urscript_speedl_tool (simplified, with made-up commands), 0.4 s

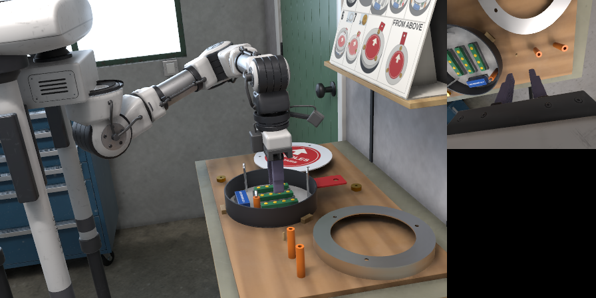R 68 403 851, 0 100 1, 12 1 -99, 31. Base. Camera 564, -3 35 94, 100 10 0

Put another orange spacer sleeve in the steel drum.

speedl(in_tool([0.025, 0.104, 0.112, -0.02, 0.00, -0.01]), a=5)
rq_move(184)
set_base([0.000, 0.000, 0.000])
